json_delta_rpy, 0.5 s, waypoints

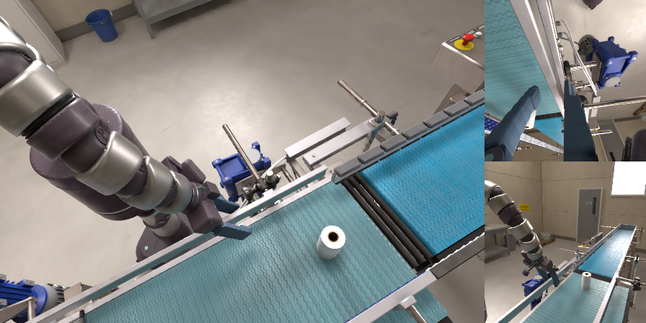R 531 -76 95, 29 30 -91, -71 71 1, 59. Camera 714 -309 774, -26 48 -84, 95 31 -12

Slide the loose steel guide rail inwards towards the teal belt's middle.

{"arm": {"position": {"x": 4.4, "y": -4.9, "z": -0.1}, "rotation": {"roll": 0.2, "pitch": -0.3, "yaw": 0.3}}}
